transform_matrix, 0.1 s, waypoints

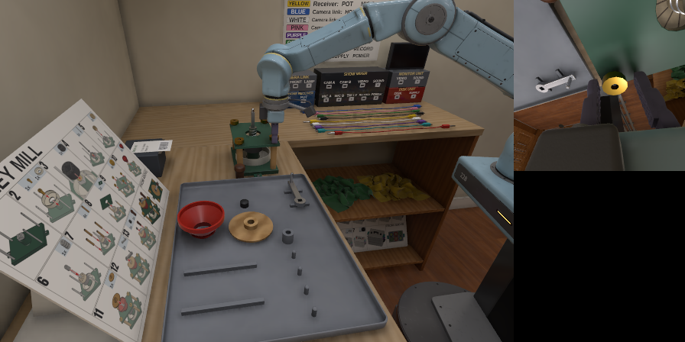R 727 -40 120, 0 0 -100, 8 -100 0, 39. Camera 710 713 451, 8 -86 -50, -100 -9 0
matrix: 0.997 0.075 -0.002 0.727 0.075 -0.997 -0.003 -0.040 -0.002 0.002 -1.000 0.120; gripper: 0.039

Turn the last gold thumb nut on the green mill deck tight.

matrix: 0.850 0.527 -0.001 0.719 0.527 -0.850 -0.003 -0.043 -0.002 0.002 -1.000 0.120
